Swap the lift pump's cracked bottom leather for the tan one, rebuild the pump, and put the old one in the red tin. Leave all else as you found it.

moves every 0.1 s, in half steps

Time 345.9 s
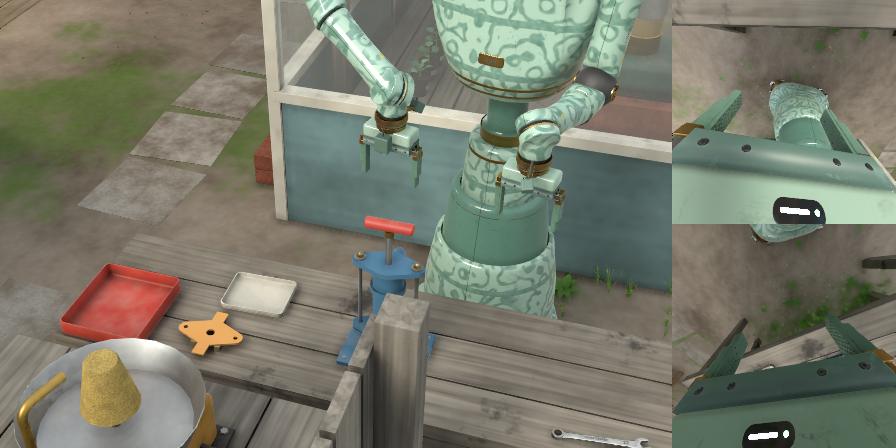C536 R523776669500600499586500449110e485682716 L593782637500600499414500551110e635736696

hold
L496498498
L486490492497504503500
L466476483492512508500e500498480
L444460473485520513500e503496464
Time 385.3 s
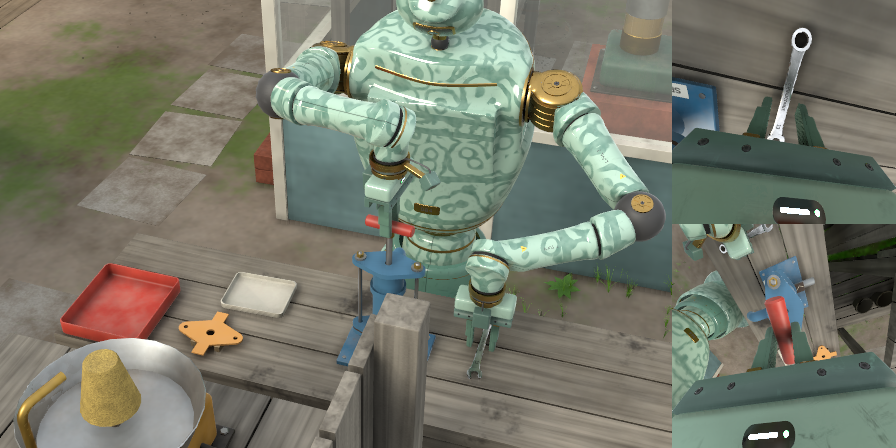C536 R518746583501600500452500412021e469704635 L565817583500600500594500467034e635749596

R499500502502584501500 L495406487502532505500
R500500500501590503500e502518494 L494400480502554510500
R500500500501588503500 L492400473501570513500
R501500503501588503500 L491398470500576515500
R501500503501588503500 L489400469498576514500
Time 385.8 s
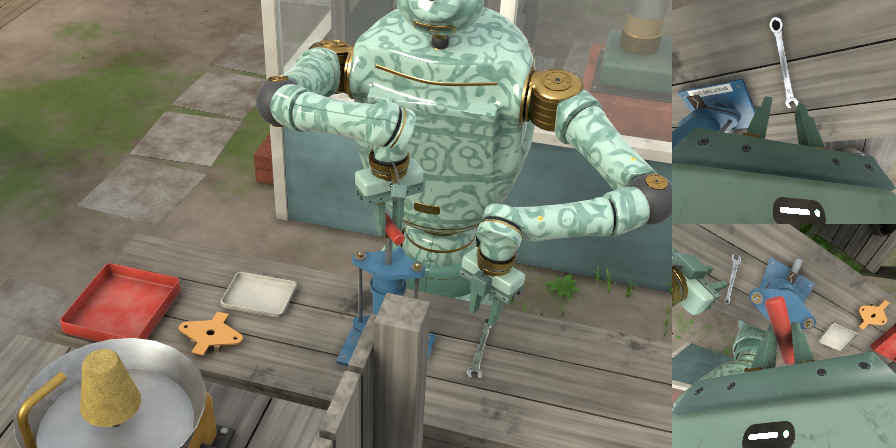C536 R519746583501600500404501470021e469708634 L564792577491600503567508426034e638738595

R499500502502590501500 L489400469495576515500
R499500502502580501500 L490404472495574515500
R499500502502560501500 L491408474494570515500
R501500503501538503500 L492424479494558513500
L496448485496540509500
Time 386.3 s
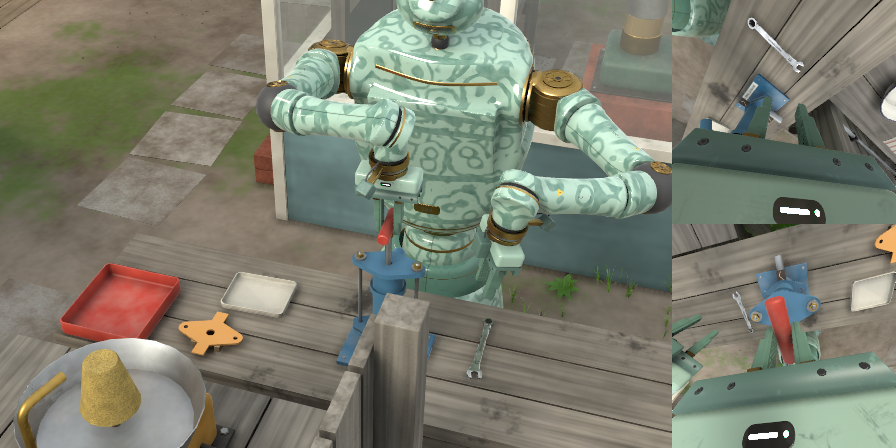C536 R518746583501600500405501530021e469710633 L561768570482598506510508401034e636732594

L497472492498522506500
L499488497
L499498502498502499500
R499500502500500500500
L500500500500500500500
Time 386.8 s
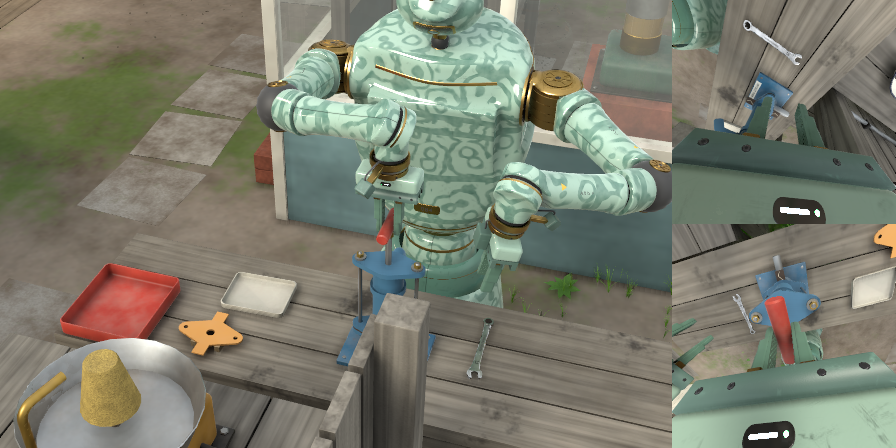C536 R519746583500600500405500532021e469710633 L561764569481598507500507400034e635731594

hold
hold
R500500500500500500523 L491484505
R500496500 L478468510
R499482502 L455450518
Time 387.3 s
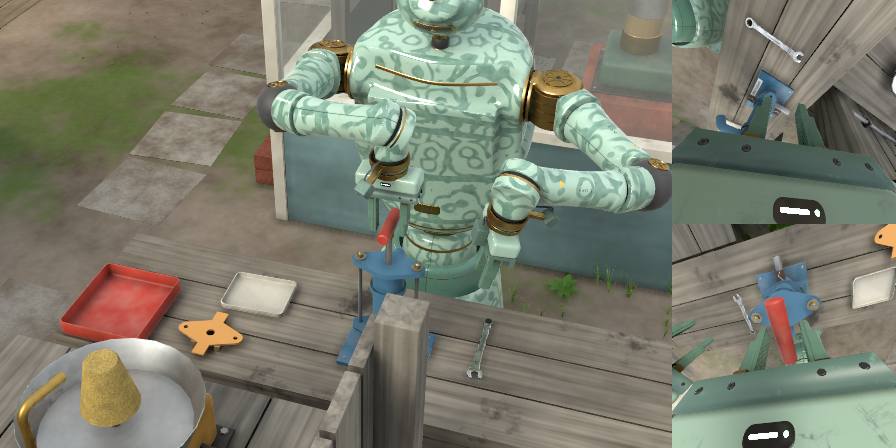C536 R519746583500600500405500532044e469710633 L559761570480598507500507400034e634729593

R498462504 L433444523500500500492
R494448504500508500500 L413452530
R489444506501518498500 L405472533
R474462510500542496500e476494511 L417494529
R457484514499564493500e451518512 L438508523
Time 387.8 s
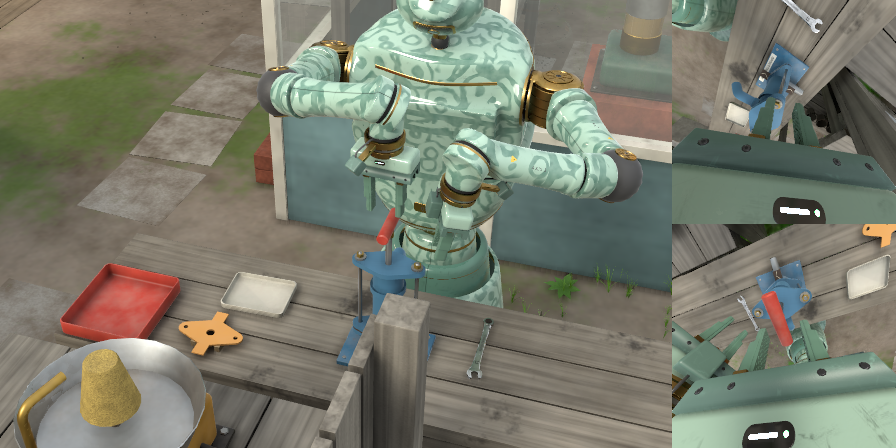C536 R516735584502600499411502546044e468704635 L539752576481598507500507400026e616722589

R449498517501576492500e442530514 L456520516
R448500519502578490500 L472522510
R451500518504578491500e445520522 L486514507
R455506518505578489482
R466518513507582490500
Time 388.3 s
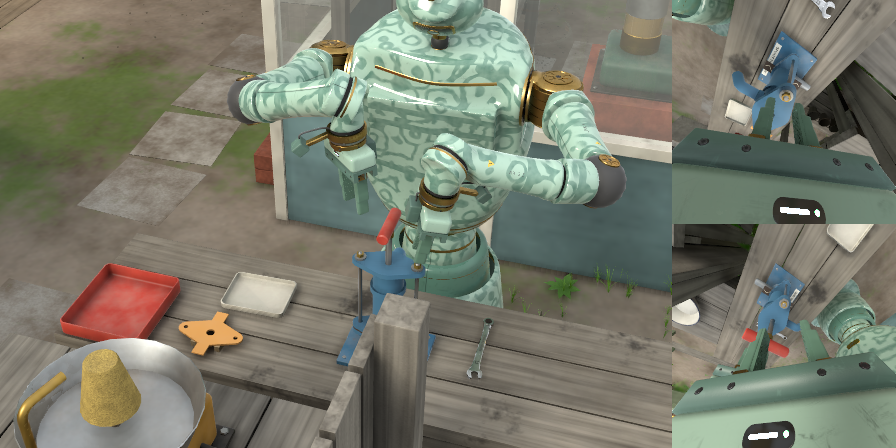C536 R503736589510599497461507592044e453711640 L532756579480598507500507400026e611724588

R476536509509588489500e464548513
R492552503512594488500e475562507
R504562500513594486500e482568505
R514562497510576487500e493562501
R519552495508554491500
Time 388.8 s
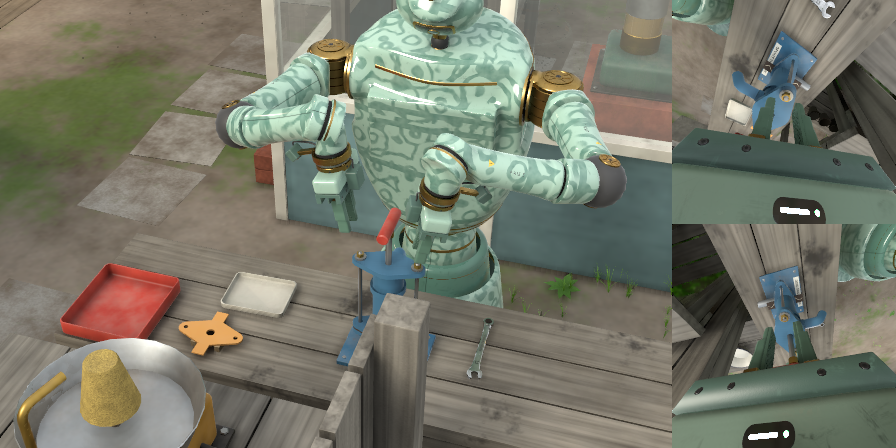C536 R501749589519598494538499593026e448726642 L532756579480598507500507400026e611724588

R522540494504528495500
R524528495501510498500
R517514496
hold
hold
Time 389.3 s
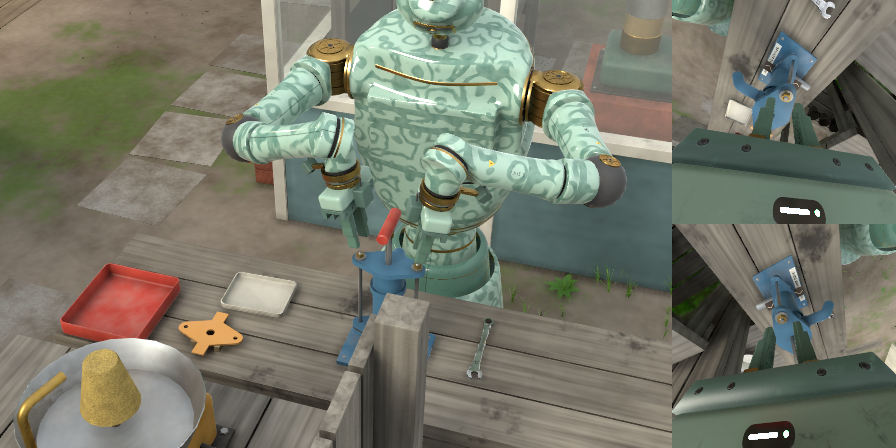C536 R505755588520598493549496587026e450732640 L532756579480598507500507400026e611724588

R499500502 L500498500
R499502502500500500493 L500500500498502499493
R502514501 L500502500497510501500
R503526499 L499508502495522502500
R503530497 L497514501492538503500
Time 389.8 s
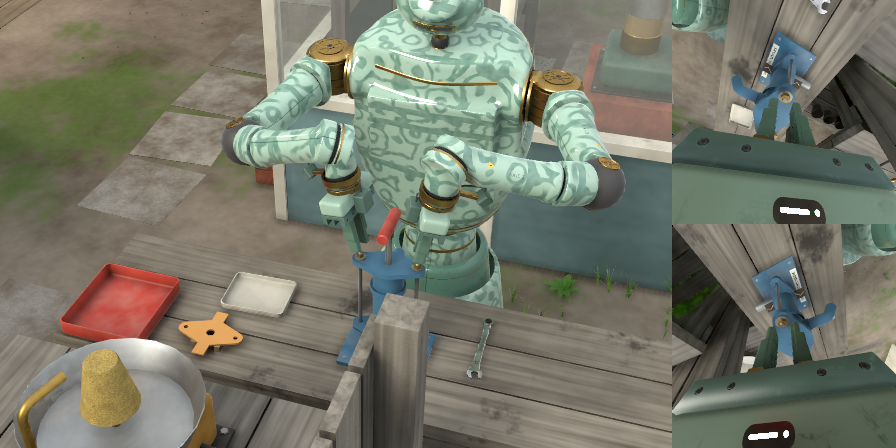C536 R506759587520598493549496587019e450734641 L532757579480598507489504401019e610725588

R503528499 L497520501492546503500
R502524501 L497520501492536503500
R500520500 L500518500495520502500
R499512502 L500516500
L499514502
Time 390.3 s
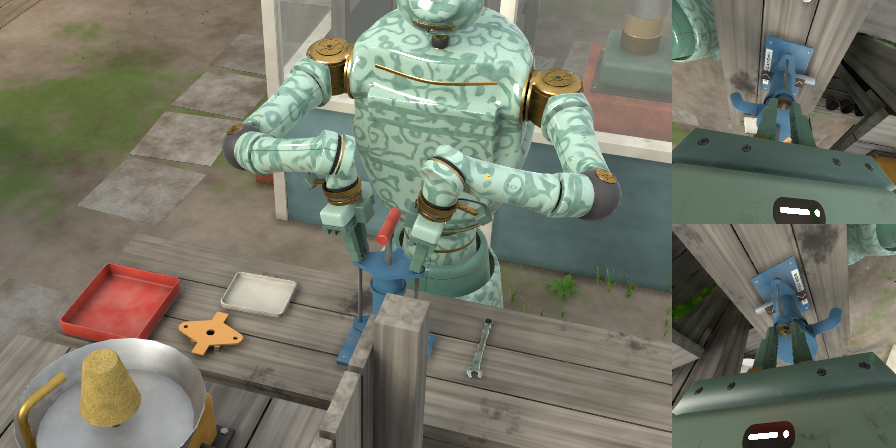C536 R506764587520598493549496587019e450737641 L531762578480598506467500405019e609731588

L499510502
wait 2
R502502501 L502500501
R502498501 L502496501
hold
R502498501502500501481 L502496501500500500481
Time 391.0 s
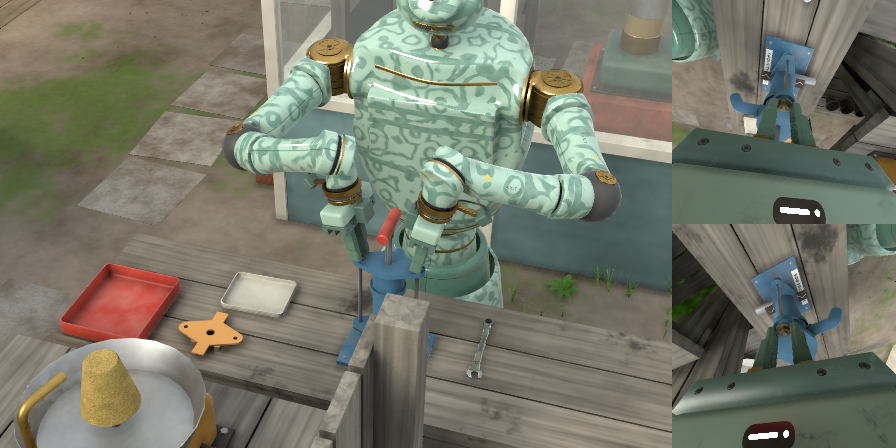C536 R506763587520598493549496587019e450737641 L531763578480598507467500405019e610732588

hold
R502502501500500500500
hold
R500502500497492501500 L500498500503492499500
R500502500490452502500 L500500500511452496500
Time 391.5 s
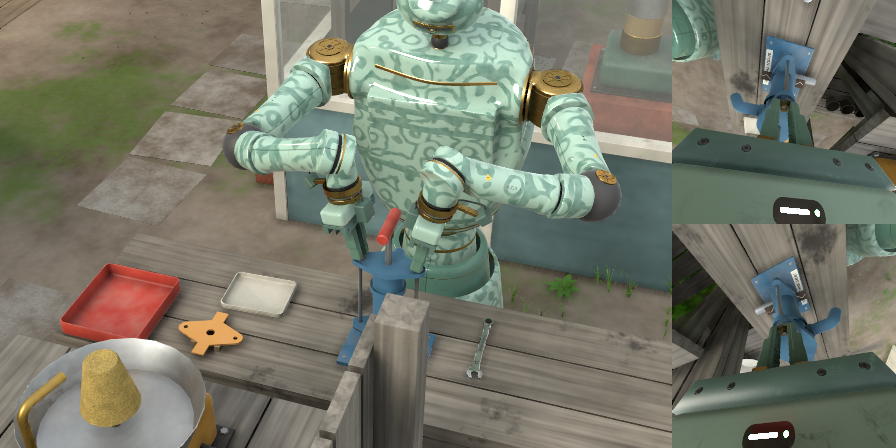C536 R506763587520598493548496588012e450737641 L531763579480598507469500405013e610732588

R502502501481408505500 L500500500518406493500
R502504501475382507500 L502500501522382490500
R502504501473376508500 L502502501524378491500
R500504500473376508500 L502502501526378491500e510456502
R500504500473376508500 L502502501526378491500
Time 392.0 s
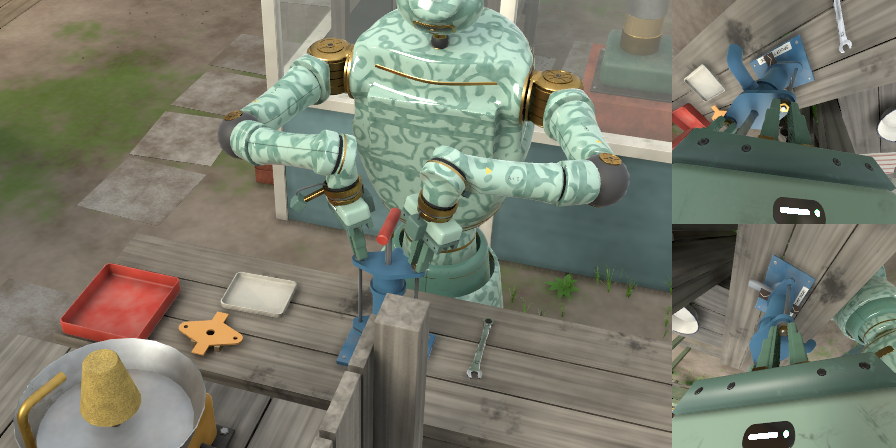C536 R506763587520598494455514588013e448730642 L531763578480598506561517422013e612722588

R501504498473376506500e494486504 L502502501526378491500
R501504498473376506500 L501502503526378490500
R501504498472378505500 L499502502526378490500
R501504498472378505500 L499500502526378491500
R503504499473376506500 L499500502526378491500e502456510
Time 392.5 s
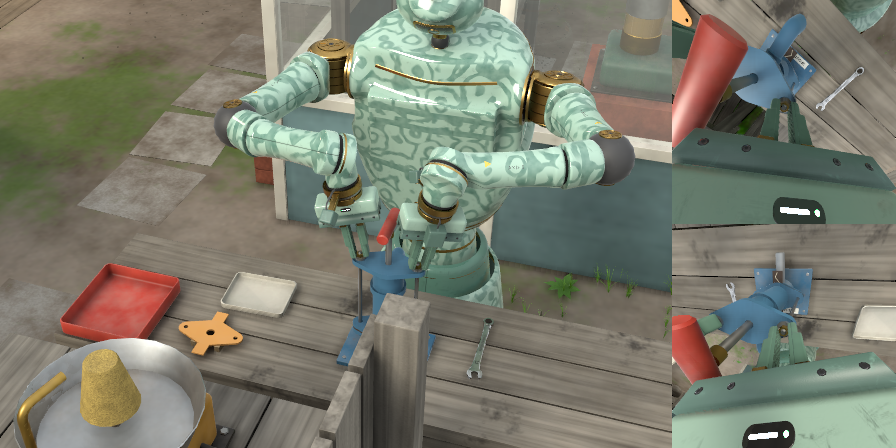C536 R506763587520598494402520497013e446724643 L532763579481598506596518523013e613712590

R503504499473376508500 L499500502526378491500
R503504499473376506500 L499500502524378491500
R503502499473376506500 L500500500524378491500
R503502499473378506500e500490500 L500500500526378491500e492456514
R503502499473378506500 L500500500526378491500
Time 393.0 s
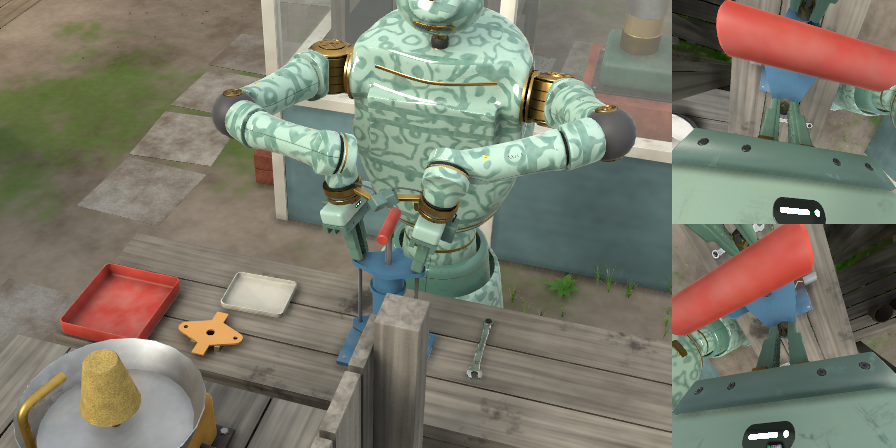C536 R506763587520598493459502409012e446720643 L532763579480598507523498597012e612701593

R503502499473376506500 L498498499524378491500
R503502499473376506500 L498498499524378491500e488470512
R503502499473376508500 L499498497526378491500e493486506
R503500499473376508500 L499498497526378491500e499496502
R503500499473376506500 L499498497525378493500e502498501
